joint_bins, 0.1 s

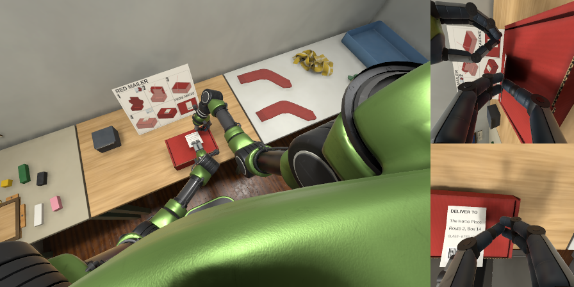R joints -2 14 71 37 -90 81, 535 -148 132, 1 -5 -100, 17 -98 5, 0, tips 0 -4 145, 12 4 146, -12 5 146. L joints -55 0 76 -23 -64 63, 462 -77 136, 91 1 -42, -42 0 -91, 0, tips 0 7 145, 12 -5 146, -12 -5 146. Torso joints 843. Base. Camera 86 -25 1024, 35 -15 -92, -39 -92 0

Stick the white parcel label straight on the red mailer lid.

121 130 122 129 135 131 0 128 128 128 128 128 128 128 128 128 132 131 127 139 121 120 0 128 128 128 128 128 128 128 128 128 128 128 128 128
